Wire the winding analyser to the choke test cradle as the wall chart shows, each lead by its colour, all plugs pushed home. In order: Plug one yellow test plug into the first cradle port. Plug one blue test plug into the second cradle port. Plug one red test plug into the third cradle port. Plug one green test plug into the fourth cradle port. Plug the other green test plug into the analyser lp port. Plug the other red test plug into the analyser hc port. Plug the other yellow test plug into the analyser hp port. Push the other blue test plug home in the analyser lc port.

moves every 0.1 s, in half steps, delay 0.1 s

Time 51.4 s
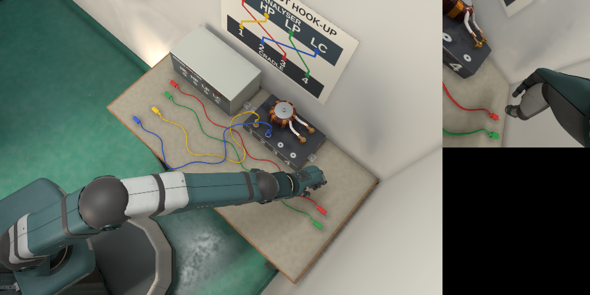C570 R569744311539589478578481560012t515527624i516566625m506543575e453661284

R523554478474482501500
R520548482480486500500
R514538485484490498500
R509526489488492499500
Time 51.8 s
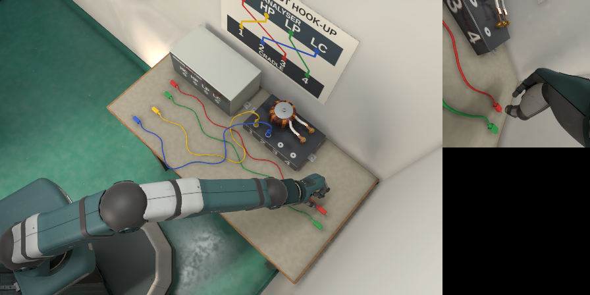C570 R574755307542585467570494571012t515527624i516566625m506543575e459669284

R505514494
hold
R500500500500500500500
hold
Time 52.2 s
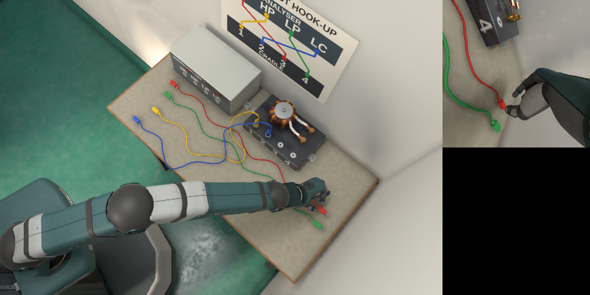C570 R575757305543583465568496573012t515527624i516566625m506543575e459670284

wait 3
R504516498
R510532497502502502500
R513536495502504502500
R511530493
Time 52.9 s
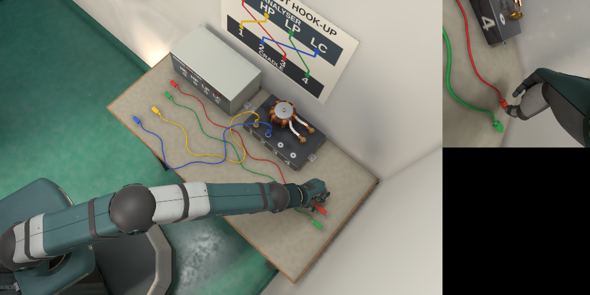C570 R577763305541584465569497573012t515527624i516566625m506543575e462675284

R511524491500502500500
R509520491
R505512494
hold
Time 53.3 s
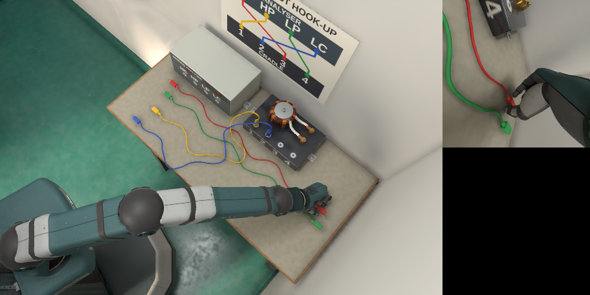C570 R578766303541584464569497572012t515528624i516566625m506543575e463678284

hold
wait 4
Rt501504500i500497500
hold
Ri500496500
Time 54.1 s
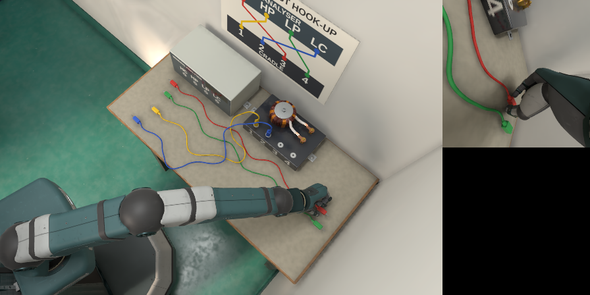C570 R578766303541584464569497572009t515530624i516564625m506543575e463678284

Rt501504500i500496500
Rt501504500i500496500
Rt501505500i500496500
Rt501505500i500496500
